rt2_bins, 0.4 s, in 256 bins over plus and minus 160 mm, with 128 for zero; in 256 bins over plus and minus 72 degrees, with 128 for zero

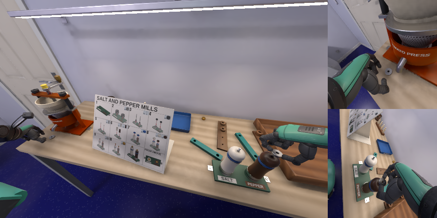R 387 -282 173, 0 -1 -100, 65 76 -1, 11, tips 17 28 107, 18 64 108, 7 45 63, -10 43 56, -22 42 51. L 354 753 29, 26 -15 -95, -50 -87 0, 22, tips 16 -21 106, 17 -72 107, 6 -43 73, -10 -40 66, -22 -39 59. Base. Camera 123 20 508, 77 19 -60, 22 -98 -2

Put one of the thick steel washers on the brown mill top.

0 128 128 128 128 128 128 255 128 128 128 128 128 128 128 128 128 128 128 128 128 128 128 136 133 123 128 128 128 192 128 131 129 128 125 129 128 128 129 128 128 129 128 128 129 128 128 128
